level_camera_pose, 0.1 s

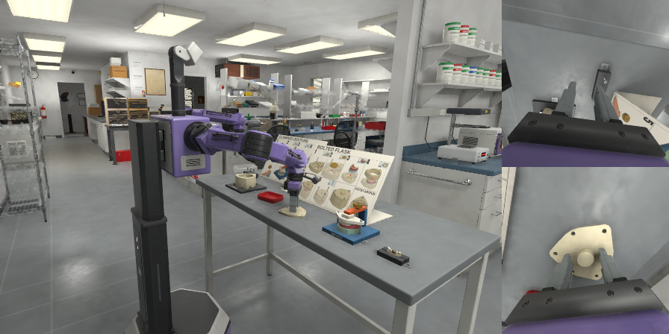R 191 443 1197, 0 100 0, -28 0 -96, 50. L -75 319 1832, 0 100 0, 85 0 53, 36. Base. Camera 471, 0 22 98, 100 -1 0
R548611549500600500472500404050 L481580708500600500585500553036 B500500500

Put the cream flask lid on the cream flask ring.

hold
